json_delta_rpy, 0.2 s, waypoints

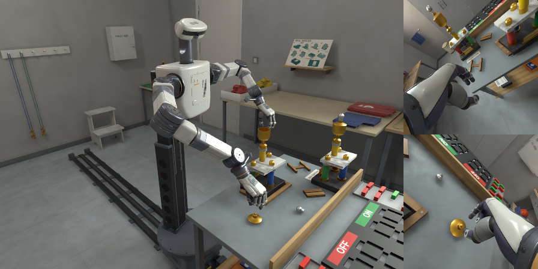R 572 -286 81, 0 0 -100, 99 -11 0, 16, tips 15 25 124, 15 69 125, 6 44 74, -10 40 66, -21 39 60. L 402 300 202, 0 0 -100, -97 26 0, 35, tips 15 -22 124, 24 -72 125, 6 -72 126, -10 -40 66, -21 -39 60. Base. Camera 870 -1145 775, -50 78 -38, 85 53 -3

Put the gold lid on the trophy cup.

{"right": {"position": {"x": 0.0, "y": 1.0, "z": -12.0}, "rotation": {"roll": 0.1, "pitch": -0.3, "yaw": -0.2}, "grip": 0.18, "thumb": {"thumb_x": -0.1, "thumb_y": -1.2, "thumb_z": 0.2}, "index": {"index_x": -0.3, "index_y": 0.8, "index_z": 0.1}, "middle": {"middle_x": -0.1, "middle_y": 0.0, "middle_z": 0.6}, "ring": {"ring_x": 0.0, "ring_y": 0.0, "ring_z": 0.1}, "little": {"little_x": 0.3, "little_y": 0.1, "little_z": 0.2}}, "left": {"position": {"x": -0.3, "y": 0.0, "z": 0.2}, "grip": 0.37, "thumb": {"thumb_x": -0.4, "thumb_y": 0.7, "thumb_z": 0.3}, "index": {"index_x": 0.0, "index_y": 0.1, "index_z": 0.0}, "middle": {"middle_x": 0.0, "middle_y": 0.0, "middle_z": -0.4}, "ring": {"ring_x": 0.0, "ring_y": 0.0, "ring_z": -0.5}, "little": {"little_x": 0.2, "little_y": 0.0, "little_z": 0.0}}, "base": {"forward": 0.1, "left": 0.0, "turn_left": 0.0}}
